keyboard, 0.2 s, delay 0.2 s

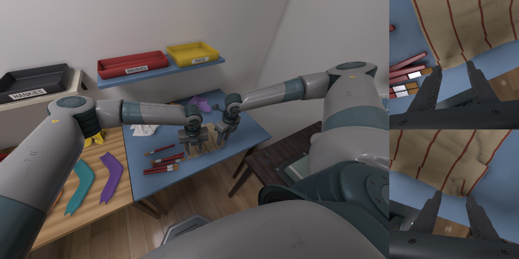R 156 597 425, -2 100 -1, 79 3 62, 47. L -2 595 357, 3 100 1, 99 -3 13, 47. Base. Head -23 49. Camera 653, 0 76 65, 100 0 0

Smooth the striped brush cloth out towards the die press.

R> d1 r1 e4 L> s1 q4
